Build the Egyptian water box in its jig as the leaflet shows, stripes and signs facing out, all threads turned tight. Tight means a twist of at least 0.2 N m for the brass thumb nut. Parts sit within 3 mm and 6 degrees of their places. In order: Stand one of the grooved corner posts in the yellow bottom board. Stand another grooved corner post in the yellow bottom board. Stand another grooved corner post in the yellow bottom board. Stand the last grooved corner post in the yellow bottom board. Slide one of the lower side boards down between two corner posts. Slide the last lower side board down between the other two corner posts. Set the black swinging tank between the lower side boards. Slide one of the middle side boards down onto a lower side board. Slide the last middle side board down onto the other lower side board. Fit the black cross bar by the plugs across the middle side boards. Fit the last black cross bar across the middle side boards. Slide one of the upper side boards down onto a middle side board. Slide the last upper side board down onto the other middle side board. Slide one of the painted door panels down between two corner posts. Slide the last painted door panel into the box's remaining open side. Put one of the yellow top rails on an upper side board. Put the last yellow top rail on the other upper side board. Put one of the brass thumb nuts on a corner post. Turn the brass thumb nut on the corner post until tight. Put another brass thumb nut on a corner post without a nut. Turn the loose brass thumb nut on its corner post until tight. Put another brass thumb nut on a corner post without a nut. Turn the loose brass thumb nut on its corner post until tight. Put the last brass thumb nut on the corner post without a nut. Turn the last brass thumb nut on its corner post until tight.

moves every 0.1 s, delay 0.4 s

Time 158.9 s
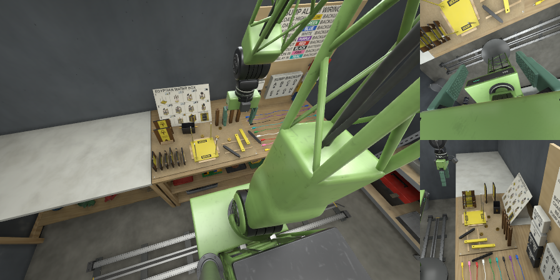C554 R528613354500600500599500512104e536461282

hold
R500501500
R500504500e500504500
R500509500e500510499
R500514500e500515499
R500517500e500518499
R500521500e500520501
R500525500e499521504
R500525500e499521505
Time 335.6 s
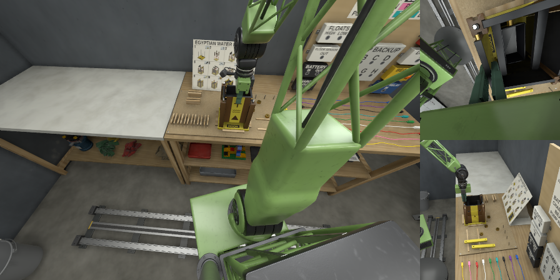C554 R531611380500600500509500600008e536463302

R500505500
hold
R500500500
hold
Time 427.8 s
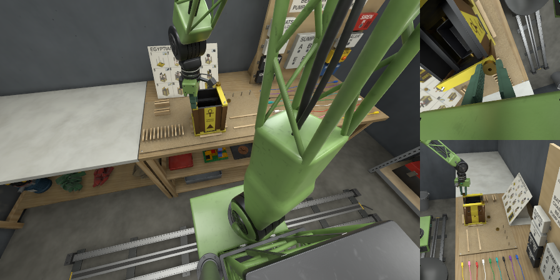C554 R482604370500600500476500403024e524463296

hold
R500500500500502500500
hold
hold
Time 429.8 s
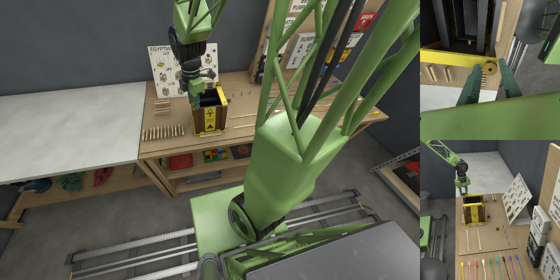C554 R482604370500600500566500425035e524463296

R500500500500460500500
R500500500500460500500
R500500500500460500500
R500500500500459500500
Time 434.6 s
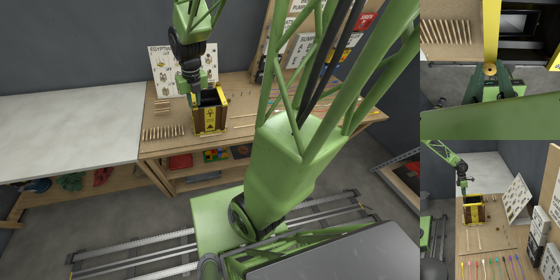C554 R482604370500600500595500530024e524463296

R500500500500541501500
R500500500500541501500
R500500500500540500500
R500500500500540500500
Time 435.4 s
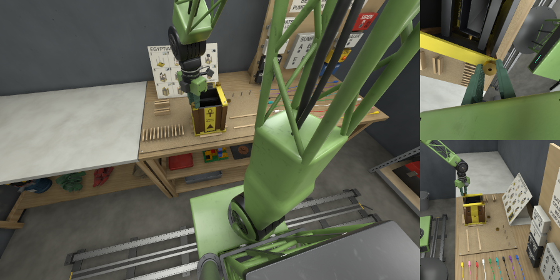C554 R482604370500600500561500421024e524463296

R500500500500540500500
R500500500500540500500
R500500500500541500500
R500500500500540500500
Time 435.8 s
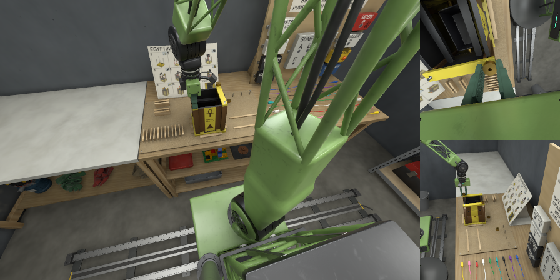C554 R482605369500600500505500400024e524463296

R500500500500532500500
R500500500500522500500
R500500500500512500500
hold
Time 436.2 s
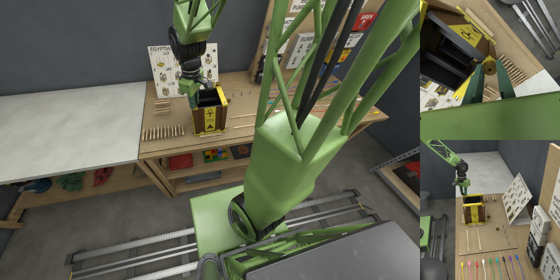C554 R482605369500600500447500415024e524463296

hold
R500500500500498500511
R500500500500494500500
R500500500500481500500
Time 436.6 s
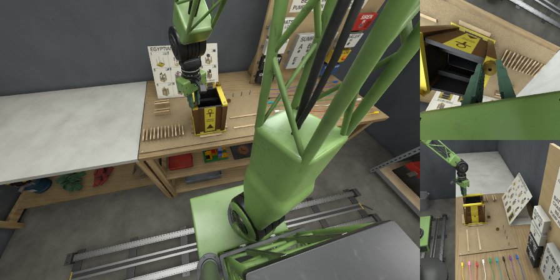C554 R482605369500600500431500428024e524463296

R500500500500467500500
R500500500500461500500
R500500500500460500500
R500500500500459500500
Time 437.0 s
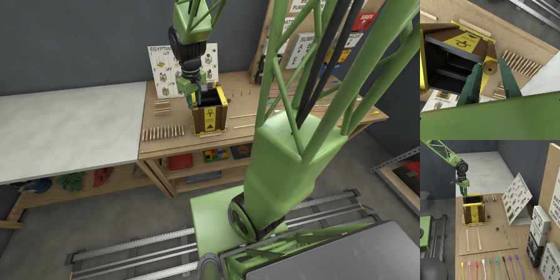C554 R482605369500600500441500419035e524463296

R500500500500459500500
R500500500500460500500
R500500500500460500500
R500500500500460500500
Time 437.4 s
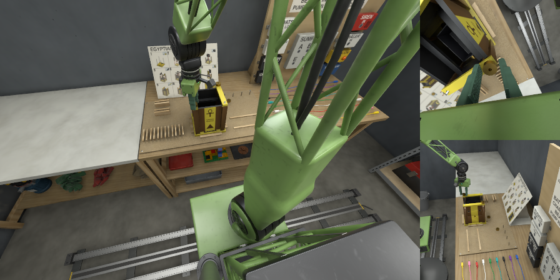C554 R482605369500600500497500400035e524463296

R500500500500460500500
R500500500500459500500
R500500500500459500500
R500500500500460500500
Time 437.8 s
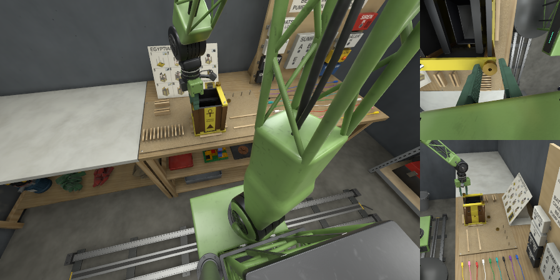C554 R482605369500600500554500416035e524463296

R500500500500460500500
R500500500500460500500
R500500500500460500500
R500500500500459500500
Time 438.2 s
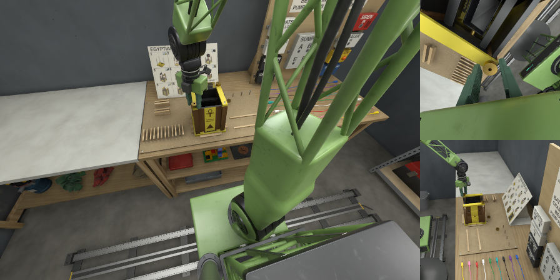C554 R482605370500600500593500462035e524463296

R500500500500459500500
R500500500500460500500
R500500500500460500500
R500500500500460500500
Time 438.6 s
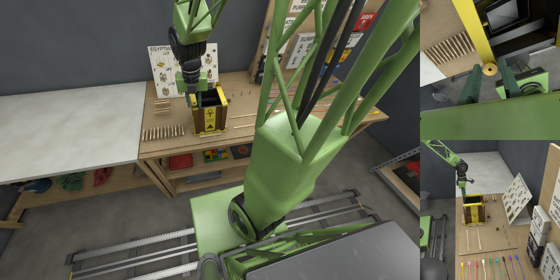C554 R482605370500600500597500522035e524463296

R500500500500460500500
R500500500500459499500
R500500500500459499500
R500500500500460500500
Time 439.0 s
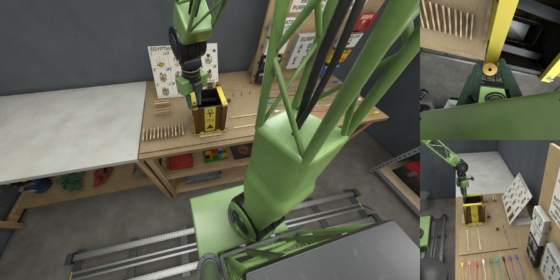C554 R482605370500600500567500574035e524463296

R500500500500460500500
R500500500500460500500
R500500500500460500500
R500500500500459500500
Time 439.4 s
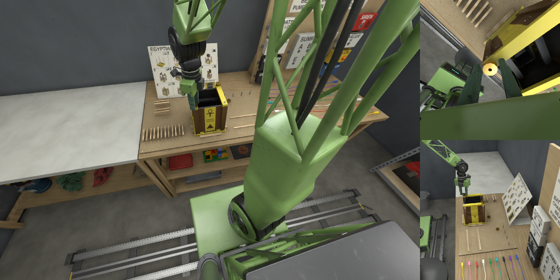C554 R482605370500600500513500599035e524463296

R500500500500459500500
R500500500500460500500
R500500500500460500500
R500500500500460500500
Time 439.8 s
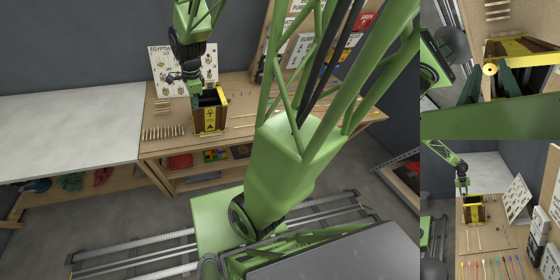C554 R482605370500600500453500589035e524463296

R500500500500460500500
R500500500500461500500
R500500500500469500500
R500500500500479500479
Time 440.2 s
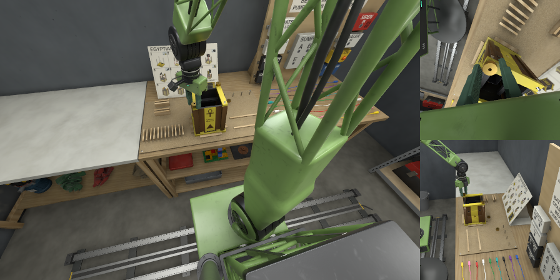C554 R482605370500600500411500546035e524463296

R500500500
R500501500500501500500
R500501500500517500500
R500501500500532500500
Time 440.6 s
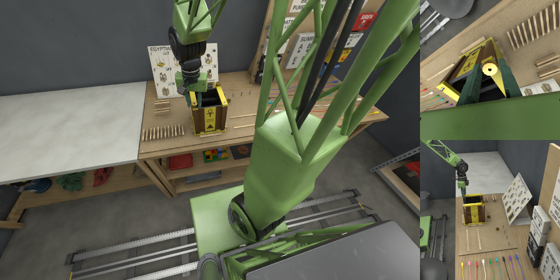C554 R482605370500600500400500501035e524463296

R500501500500539500500
R500501500500541500500
R500501500500541500500
R500500500500541500500
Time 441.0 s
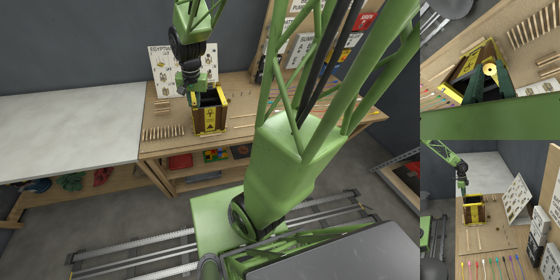C554 R482605370500600500403500524024e524463296

R500500500500541500500
R500500500500541500500
R500500500500540500500
R500500500500540500500
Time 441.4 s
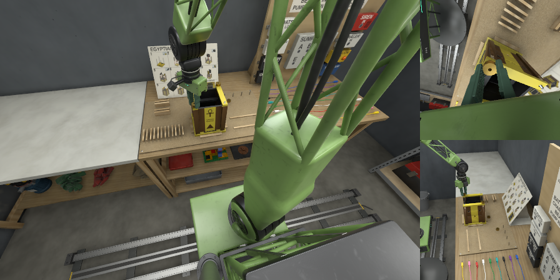C554 R482605370500600500434500575024e524463296

R500500500500541500500
R500500500500541500500
R500500500500540500500
R500500500500540500500
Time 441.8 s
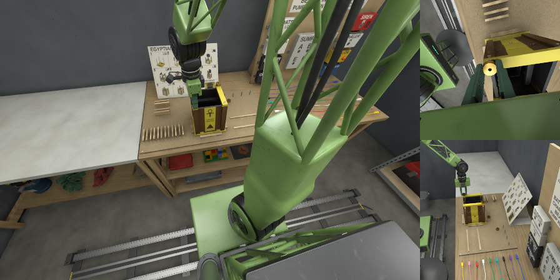C554 R482605369500600500489500599024e524463296

R500500500500541500500
R500500500500541500500
R500500500500540500500
R500500500500540500500
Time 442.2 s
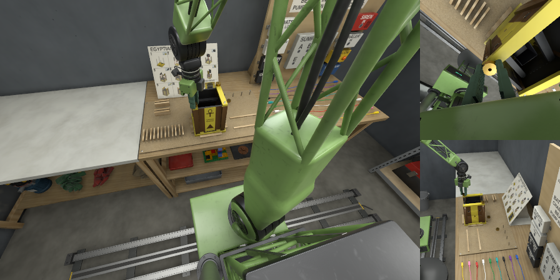C554 R482605369500600500548500588024e524463296

R500500500500541500500
R500500500500541500500
R500500500500540500500
R500500500500540500500
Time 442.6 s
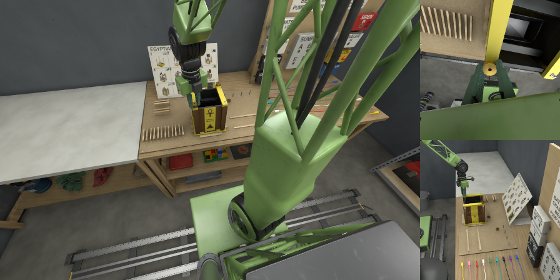C554 R482605369500600500590500544024e524463296

R500500500500541500500
R500500500500541500500
R500500500500540500500
R500500500500540500500
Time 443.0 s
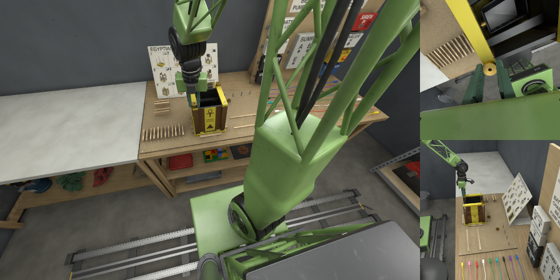C554 R482605369500600500599500485024e524463296

R500500500500540500500
R500500500500541500500
R500500500500541500500
R500500500500540500500
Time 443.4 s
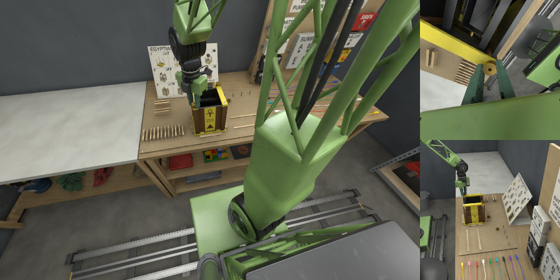C554 R482605369500600500572500431024e524463296

R500500500500540500500
R500500500500541500500
R500500500500541500500
R500500500500540500500
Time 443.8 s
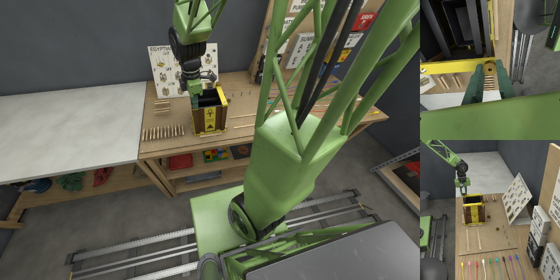C554 R482605369500600500520500402024e524463296

R500500500500540500500
R500500500500532500500
R500500500500522500500
R500500500500512500500
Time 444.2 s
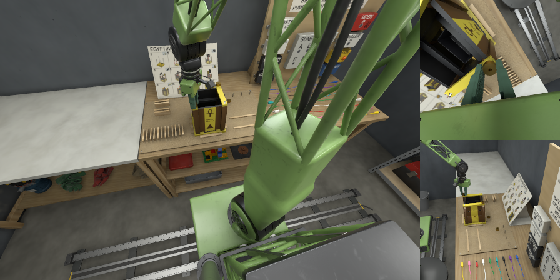C554 R482605370500600500460500408024e523463296

hold
hold
R500500500500498500511
R500500500500494500500
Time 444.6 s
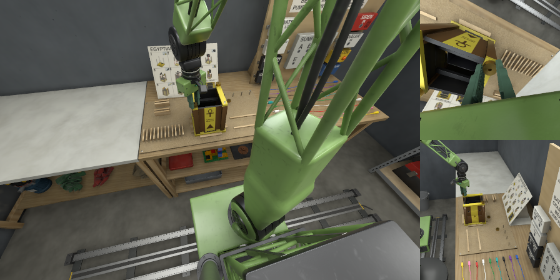C554 R482605370500600500431500428024e523463296

R500500500500481500500
R500500500500467500500
R500500500500460500500
R500500500500459500500
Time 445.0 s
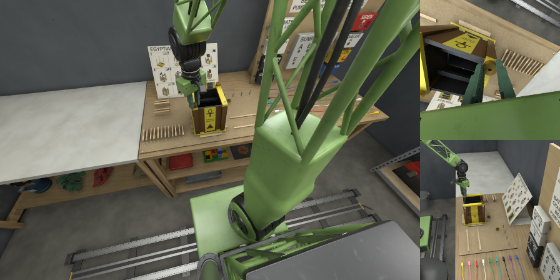C554 R482605370500600500433500426031e523463296

R500500500500460500500
R500500500500460500500
R500500500500460500500
R500500500500460500500
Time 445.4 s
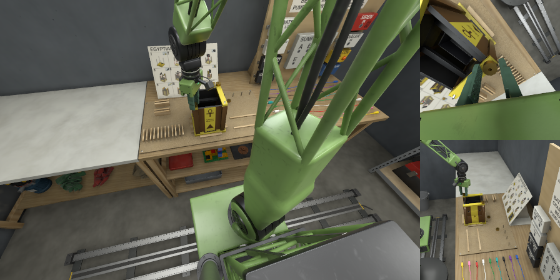C554 R482605370500600500481500402035e523463296

R500500500500460500500
R500500500500459500500
R500500500500459500500
R500500500500460500500
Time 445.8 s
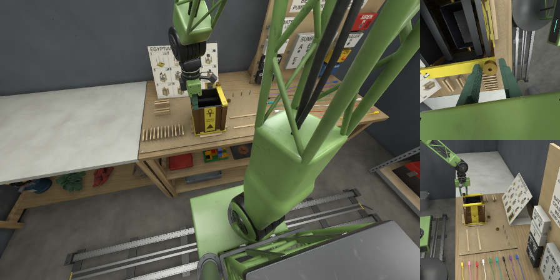C554 R482605370500600500540500409035e523463296

R500500500500460500500
R500500500500460500500
R500500500500460500500
R500500500500459500500
